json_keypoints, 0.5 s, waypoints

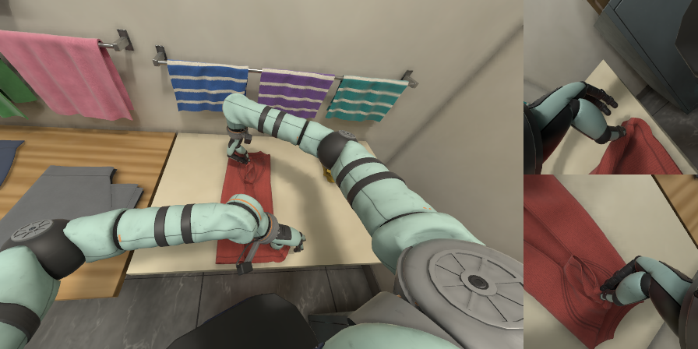R 589 -214 796, -22 -58 -79, 29 73 -62, 0, tips 12 33 105, 18 41 105, 3 39 105. L 267 -200 795, -5 -15 -99, 36 92 -16, 33, tips 11 -16 104, 20 -62 107, 1 -60 106. Base. Head -26 39. Camera 194 -39 1265, 53 -34 -78, -42 -90 10
{"right": {"points": [615.5, -144.5, 890.3, 586.6, -221.1, 802.0, 592.3, -206.5, 789.6], "thumb": [11.8, 33.1, 104.7], "index": [18.2, 41.1, 105.2], "middle": [2.9, 38.8, 105.2]}, "left": {"points": [273.9, -182.7, 913.6, 276.9, -176.0, 791.0, 258.0, -224.5, 799.2], "thumb": [11.0, -15.8, 103.6], "index": [20.2, -61.8, 106.8], "middle": [1.3, -60.3, 106.0]}, "base": [0.0, 0.0, 0.000], "head": [-0.449, 0.681]}

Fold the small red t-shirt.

{"right": {"points": [590.6, -201.8, 928.9, 565.1, -267.3, 831.0, 571.4, -250.9, 820.6], "thumb": [17.4, 66.0, 86.3], "index": [14.6, 18.8, 92.1], "middle": [4.3, 29.0, 98.0]}, "left": {"points": [268.8, -194.7, 922.3, 274.8, -180.0, 799.7, 253.4, -235.1, 806.5], "thumb": [12.7, -14.0, 104.6], "index": [18.1, -65.1, 105.2], "middle": [2.9, -65.0, 105.3]}, "base": [0.1, 0.2, 0.000]}
